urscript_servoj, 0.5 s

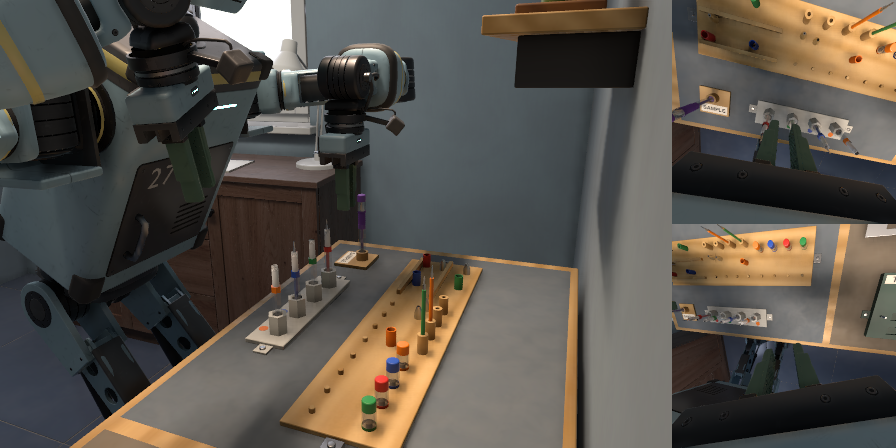R joints 120 72 -63 129 -64 99 -132, 357 -278 282, 0 24 -97, 24 -94 -24, 26. L joints 122 26 -87 118 95 -93 92, 396 65 179, 0 0 -100, 0 -100 0, 16. Torso joints 385. Base. Camera 742 -757 414, -39 87 -30, 92 40 -2
servoj([2.0874, 1.2652, -1.0937, 2.2572, -1.1163, 1.7245, -2.2975]) # right
rq_move(195) # right
servoj([2.1316, 0.4595, -1.5099, 2.0654, 1.6655, -1.6193, 1.6082]) # left
rq_move(218) # left
set_torso([0.385])
set_base([0.000, 0.000, 0.0000])

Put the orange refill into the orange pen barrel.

servoj([2.0920, 1.2644, -1.0906, 2.2558, -1.1123, 1.7278, -2.2960]) # right
servoj([2.1422, 0.2253, -1.5345, 1.5504, 1.6395, -1.6218, 1.3261]) # left
set_torso([0.383])
